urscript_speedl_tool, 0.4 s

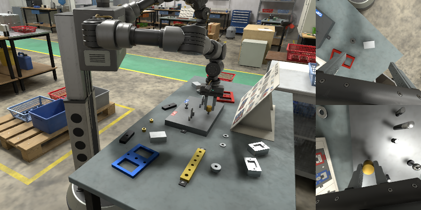R 276 507 1032, 0 100 0, -97 0 22, 27. L 271 298 1472, 0 100 0, 0 0 100, 110. Base. Camera 1422, 1 44 90, 100 -3 0

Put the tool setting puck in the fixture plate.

speedl(in_tool([0.000, 0.001, 0.029, 0.00, 0.00, 0.00]), a=5) # right
rq_move(255) # right
speedl(in_tool([0.000, 0.000, 0.000, 0.00, 0.00, 0.00]), a=5) # left
rq_move(0) # left
set_base([0.000, 0.000, 0.000])
